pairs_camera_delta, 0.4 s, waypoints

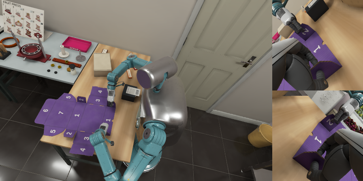R -198 111 1196, -17 66 74, -7 74 -67, 5, tips 18 30 107, 19 52 107, 6 48 66. L -218 293 1047, -16 57 81, -10 80 -59, 4, tips 18 -31 107, 19 -53 106, 7 -47 65. Base. Camera 1070, 16 -61 -77

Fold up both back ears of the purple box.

R: position x=+0 y=+0 z=+0 rotation rx=+0.1 ry=-0.2 rz=+0.1 grip=+9 thumb thumb_x=+0 thumb_y=-3 thumb_z=+0 index index_x=-2 index_y=+14 index_z=+0 middle middle_x=+0 middle_y=-4 middle_z=+7 | L: position x=+0 y=-1 z=+1 rotation rx=+0.0 ry=-0.7 rz=-0.3 grip=+9 thumb thumb_x=-1 thumb_y=+5 thumb_z=-1 index index_x=-2 index_y=-13 index_z=+1 middle middle_x=+0 middle_y=+3 middle_z=+7 | base forward=+0 left=+0 turn_left=+0.0
